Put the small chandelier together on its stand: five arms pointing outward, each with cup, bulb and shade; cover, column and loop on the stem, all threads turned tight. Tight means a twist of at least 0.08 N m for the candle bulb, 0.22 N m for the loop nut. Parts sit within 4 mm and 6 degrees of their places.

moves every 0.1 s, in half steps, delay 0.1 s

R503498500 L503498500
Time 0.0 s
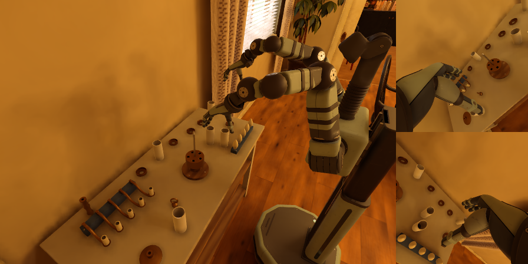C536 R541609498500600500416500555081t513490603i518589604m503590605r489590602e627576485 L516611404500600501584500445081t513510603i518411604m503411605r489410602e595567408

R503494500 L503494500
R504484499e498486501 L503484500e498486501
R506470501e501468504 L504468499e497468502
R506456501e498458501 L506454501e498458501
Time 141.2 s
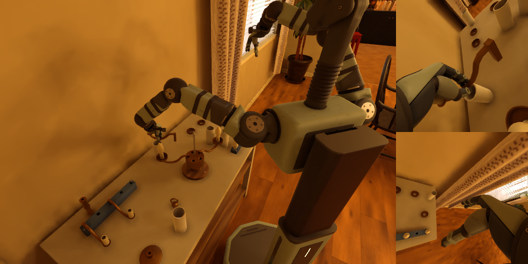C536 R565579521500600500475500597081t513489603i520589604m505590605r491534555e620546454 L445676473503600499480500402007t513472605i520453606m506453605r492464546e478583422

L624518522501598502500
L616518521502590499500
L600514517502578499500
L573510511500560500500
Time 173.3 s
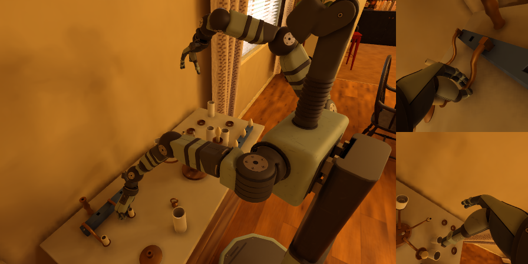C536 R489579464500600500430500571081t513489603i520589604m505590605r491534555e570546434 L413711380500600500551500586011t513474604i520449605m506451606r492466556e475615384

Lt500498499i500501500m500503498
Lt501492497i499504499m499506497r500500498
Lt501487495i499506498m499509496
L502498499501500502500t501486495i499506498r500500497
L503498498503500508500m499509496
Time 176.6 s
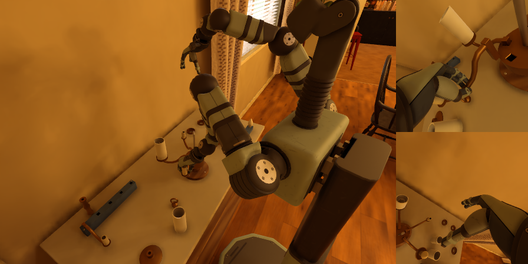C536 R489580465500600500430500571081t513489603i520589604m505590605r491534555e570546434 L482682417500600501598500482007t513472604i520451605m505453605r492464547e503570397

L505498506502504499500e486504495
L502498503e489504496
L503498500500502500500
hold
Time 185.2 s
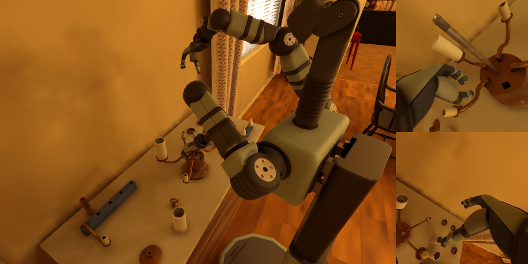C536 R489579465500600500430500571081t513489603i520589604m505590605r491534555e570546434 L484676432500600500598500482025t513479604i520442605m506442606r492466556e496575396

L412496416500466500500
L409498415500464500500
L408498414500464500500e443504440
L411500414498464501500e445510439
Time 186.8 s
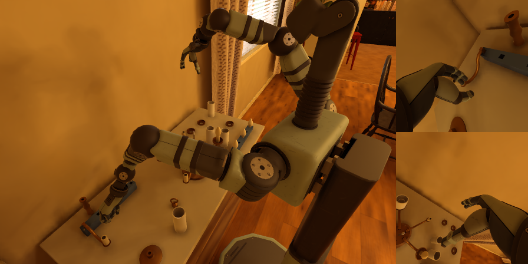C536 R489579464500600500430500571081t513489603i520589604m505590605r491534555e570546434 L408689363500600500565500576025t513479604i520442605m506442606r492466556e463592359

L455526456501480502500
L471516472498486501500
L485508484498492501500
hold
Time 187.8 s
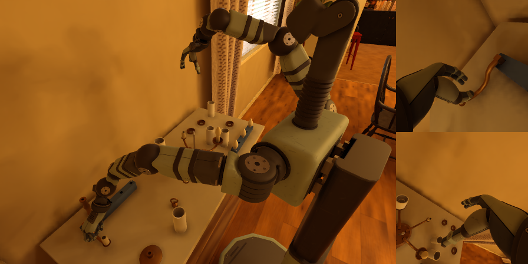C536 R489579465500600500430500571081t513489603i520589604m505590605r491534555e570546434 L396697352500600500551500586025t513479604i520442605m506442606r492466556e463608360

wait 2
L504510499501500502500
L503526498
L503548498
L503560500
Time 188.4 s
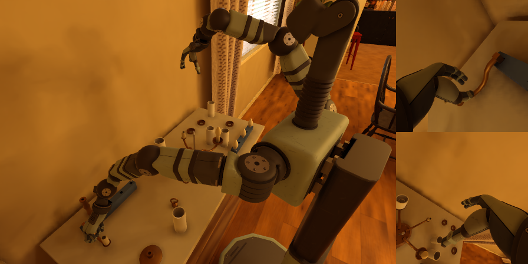C536 R489579465500600500430500571081t513489603i520589604m505590605r491534555e570546434 L396699352500600500551500586025t513479604i520442605m506442606r492466556e463611360

L503552500
L503532500
L504514499501500502500
L506502498
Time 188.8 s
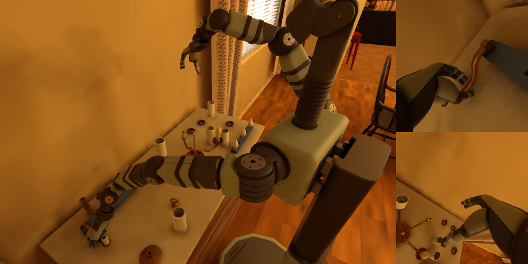C536 R488580465500600500430500571081t513489603i520589604m505590605r491534555e570546434 L396710352500600500551500586025t513479604i520442605m506442606r492466556e466623363

hold
hold
hold
Lt500499500i500501500m500503499
Lt500496500i500504500m500506499
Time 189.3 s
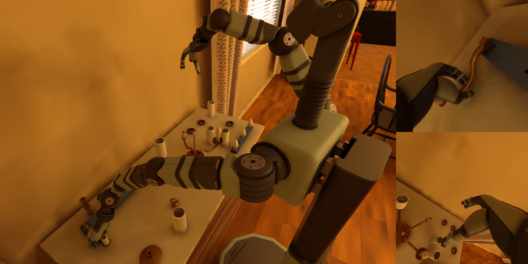C536 R489579465500600500430500571081t513489603i520589604m505590605r491534555e570546434 L396711352499600501551500586025t513479604i520442605m506442606r492466556e466624362

hold
Lt500496500i500504500m500505500
Lt500497500i500504500m500504500
Lt500497500i500504500m500504500
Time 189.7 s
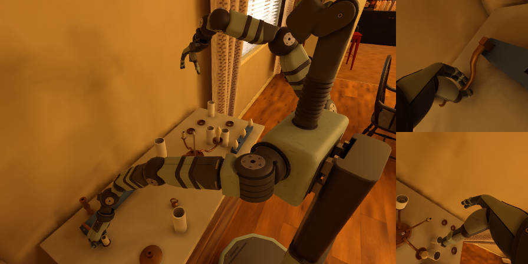C536 R489579465500600500430500571081t513489603i520589604m505590605r491534555e570546434 L396711352499600501551500586015t513475604i520446605m506449605r492466556e466624362

Lt500496500i500504500m500504500
Lt500496500i500504500m499500500
Lt500499500i500501500m499501500
Lt500493498i499502499m499504498r500500499
Lt501488496i499505498m500507497r500500497
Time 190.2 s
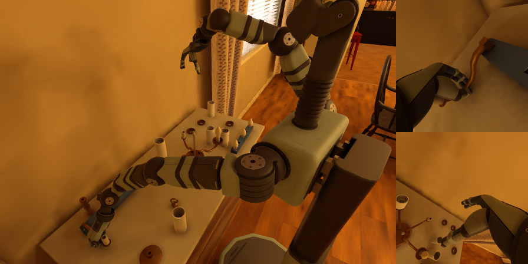C536 R489579465500600500430500571081t513489603i520589604m505590605r491534555e570546434 L396711352499600501551500586009t513472604i520451605m505451605r492466555e466624362

Lt501486495i499506498m500508497
L504496499501500502500t501486495i499507498m500509496r500500498
L505496496505500506500r500500498
L506496498507500512500r500500498
L506494498506500511500t501486495r500500498
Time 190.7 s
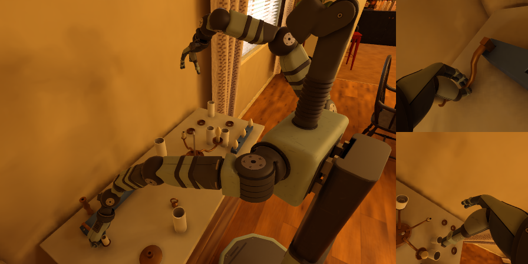C536 R489579465500600500430500571081t513489603i520589604m505590605r491534555e570546434 L396711352496600503551499586007t513471604i520452605m506452605r492466552e465622361

L504490499505500506500
L504484499502500503500r500500498
L504478499
L504472499
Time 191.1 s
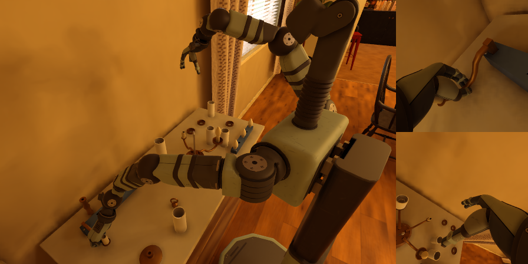C536 R488579464500600500430500571081t513489603i520589604m505590605r491534555e570546434 L396709352492600505552499586007t513471604i520451605m506452605r492466550e463617359

L504466499r500499498
L503468500
L503468500
L504458499
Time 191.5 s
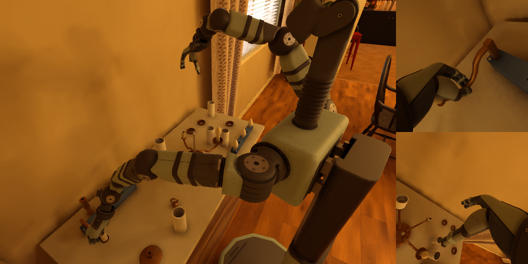C536 R489579465500600500430500571081t513489603i520589604m505590605r491534555e570546434 L396704352492600505552499586007t513471604i520451605m506452605r492465548e462611357

L507444502r500499499
L514430512500502500500e498446484
L527424522499506498500
L542424539498508497500
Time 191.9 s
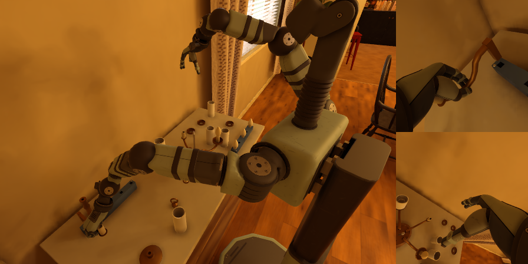C536 R488579465500600500430500571081t513489603i520589604m505590605r491534555e570546434 L398692354492600506553499585007t513471604i520451605m506452605r492464547e461601354

L554430552496512495500
L566438565495514494500
L571446569495514494500
L565454564496514495500
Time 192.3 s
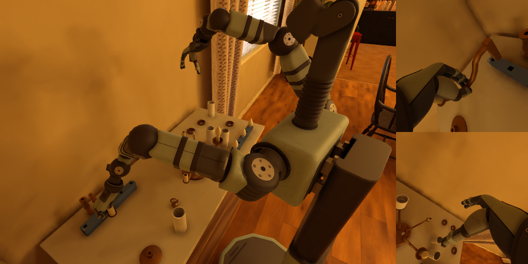C536 R489579465500600500430500571081t513489603i520589604m505590605r491534555e570546434 L410678366496600503560500580007t513471604i520451605m506452605r492464547e464587354

L553464551498510497500
L539474536498508497500
L527482522
L514492512499502498500
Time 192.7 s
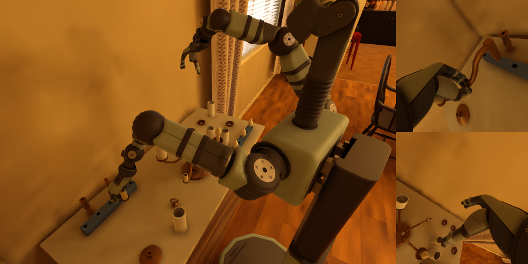C536 R489579465500600500430500571081t513489603i520589604m505590605r491534555e570546434 L419671375499600501566500575007t513471604i520451605m506452605r492464547e467579359

hold
hold
hold
L504496499
B499495504
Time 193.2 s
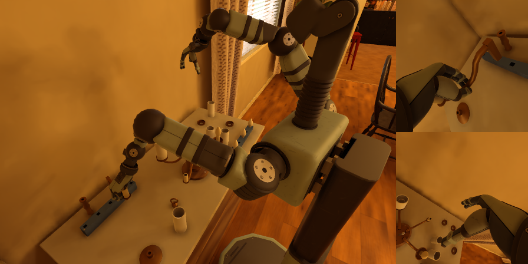C536 R488579465500600500430500571081t513489603i520589604m505590605r491534555e570546434 L420671376499600501566500575007t513471604i520451605m506452605r492464547e468579360

B498486510
B497476517
B496467524
B495458530
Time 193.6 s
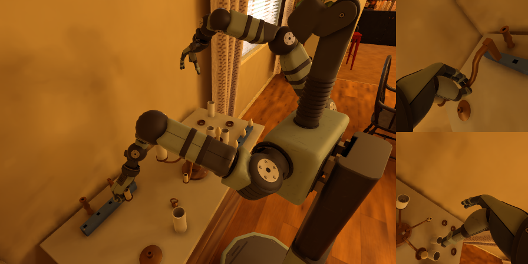C536 R489579464501600500428500569081t513489603i520589604m505590605r491534555e573546437 L424672374500600501564499577007t513471604i520451605m506452605r492464547e472578360

B494450536
B494443541
B494438545
B493434547
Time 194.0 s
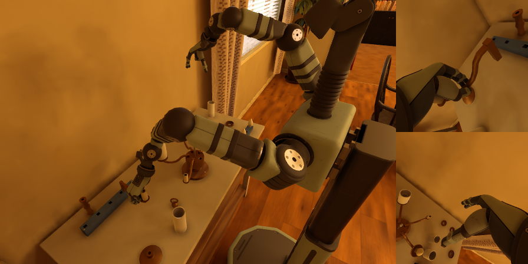C536 R496579468500600500421500562081t513489603i520589604m505590605r491534555e581546448 L440671372499600501556500583007t513471604i520451605m506452605r492464547e489578362

B493432549
B493430550
B493430551
B493433549
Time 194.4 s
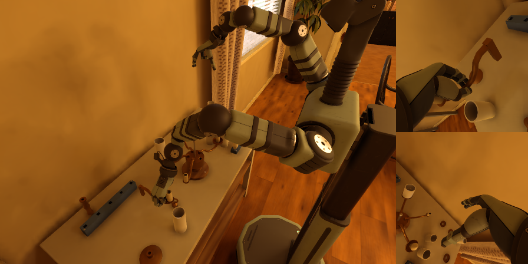C536 R504579473500600500413500549081t513489603i520589604m505590605r491534555e591546466 L463671369499600501543500590007t513471604i520451605m506452605r492464547e513579367

B494436547
B494440544
B494445540
B494452534
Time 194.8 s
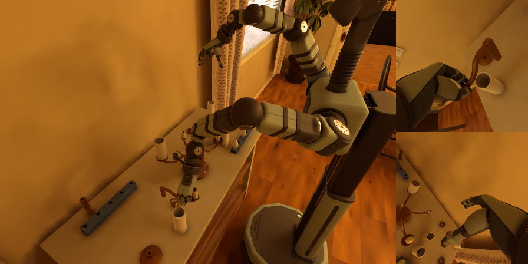C536 R511579479500600500407500537081t513489603i520589604m505590605r491534555e598546483 L484671370499600500530500595007t513471604i520451605m506452605r492464547e534579375

B495460529
B496470522
B497479515
B499489508
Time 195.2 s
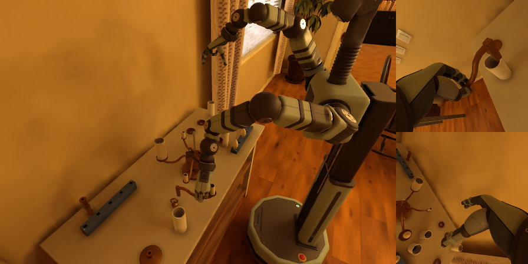C536 R516579484500600500404500528081t513489603i520589604m505590605r491534555e601546495 L499671373499600500522500598007t513471604i520451605m506452605r492464547e547579381

hold
hold
hold
hold
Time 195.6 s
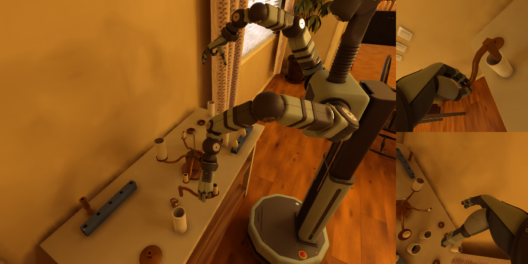C536 R515580484500600500404500527081t513489603i520589604m505590605r491534555e601546497 L500671373499600500520500598007t513471604i520451605m506452605r492464547e549579383

hold
hold
hold
hold
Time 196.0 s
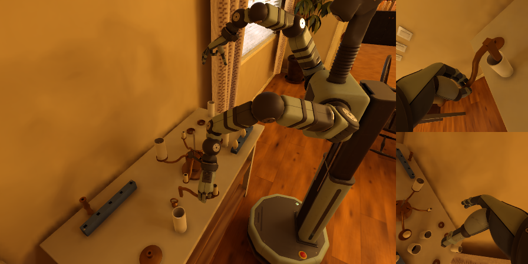C536 R516579484500600500404500527081t513489603i520589604m505590605r491534555e602546497 L500671373499600500520500598007t513471604i520451605m506452605r492464547e549579382

hold
hold
L513498510500502500500
L522500523500504500500e501490514
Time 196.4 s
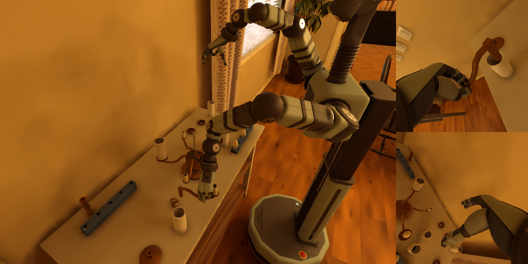C536 R515579483500600500404500527081t513489603i520589604m505590605r491534555e601546497 L500671373499600500520500598007t513471604i520451605m506452605r492464547e549579382

L536502538500506500500e502484523
L550506550500510500500e504484525
L566510565500514500500e501490524
L574512579501516502500e500486547
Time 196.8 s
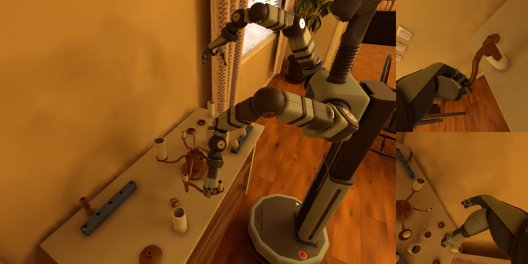C536 R516579484500600500404500527081t513489603i520589604m505590605r491534555e602546497 L507672380500600501525500597007t513471604i520451605m506452605r492464547e550576386

L567514590501516502500e500488570
L555514597500516500500
L534516602500516500500
L515516606500516500500
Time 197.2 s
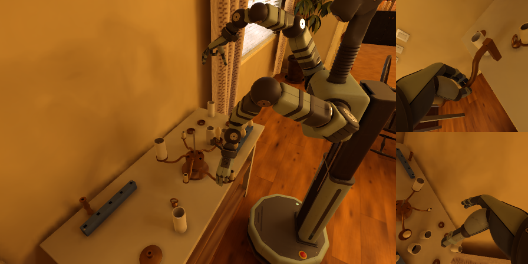C536 R516579483500600500404500527081t513489603i520589604m505590605r491534555e601546497 L520676398499600501536500593007t513471604i520451605m506452605r492464547e550573398

L497516610502516499500
L484516609502516499500
L482514596500514500500
L485510576500512500500
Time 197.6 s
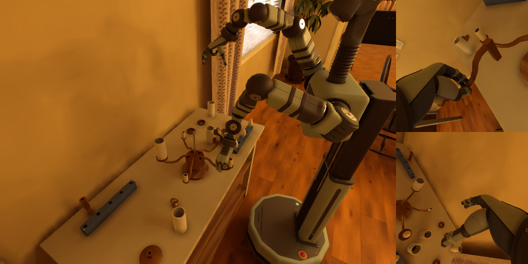C536 R516580484500600500404500527081t513489603i520589604m505590605r491534555e601547497 L520680421499600501547499588007t513471604i520451605m506452605r492464547e551578416

L490504550501508502500
L494500529501504502500
L498500514
L500500507500502500500
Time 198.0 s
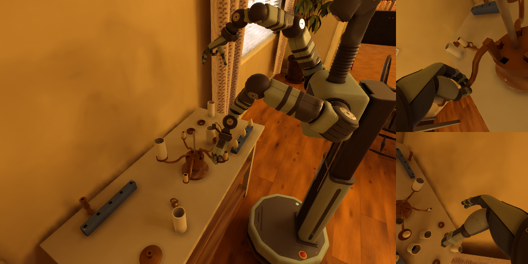C536 R516579484500600500404500527081t513489603i520589604m505590605r491534555e601546497 L517681433499600501552500585007t513471604i520451605m506452605r492464547e552582425

hold
hold
hold
hold
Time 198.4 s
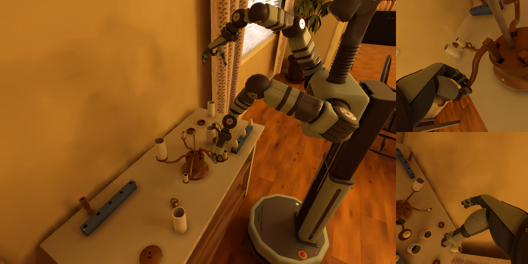C536 R516579484500600500404500527081t513489603i520589604m505590605r491534555e601546497 L517682434499600501553500585007t513471604i520451605m506452605r492464547e553582426

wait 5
L500498500
hold
hold
hold
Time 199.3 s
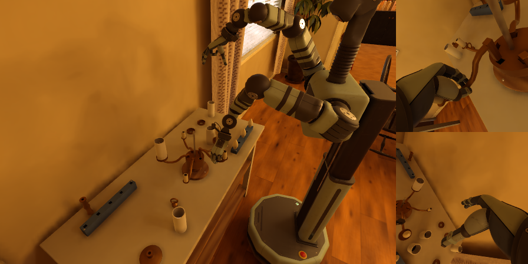C536 R516579484500600500404500527081t513489603i520589604m505590605r491534555e601546497 L517682434499600501553500585007t513471604i520451605m506452605r492464547e553582426

L502506499
L498514497
L496516498
L497512500499500498500
L500510500
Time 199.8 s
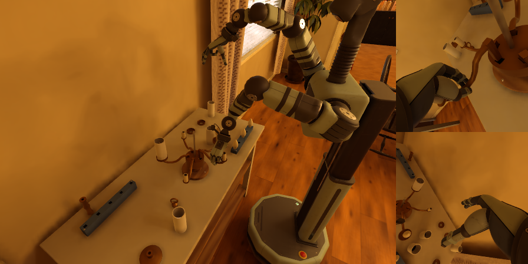C536 R516579484500600500404500527081t513489603i520589604m505590605r491534555e601546497 L516684434499600501553500585007t513471604i520451605m506452605r492464547e552585426

L503506500
L504504502
L506504501
L504502499
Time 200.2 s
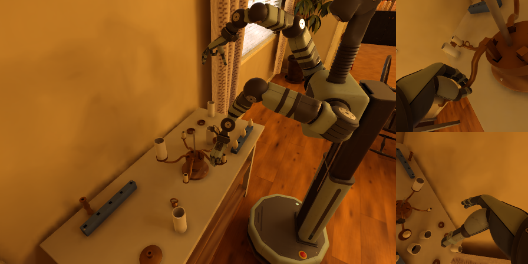C536 R516579484500600500404500527081t513489603i520589604m505590605r491534555e601546497 L516687434500600500553500585007t513471604i520451605m506452605r492464547e552586427

L505502496
L502500496
L500500497
L500500500
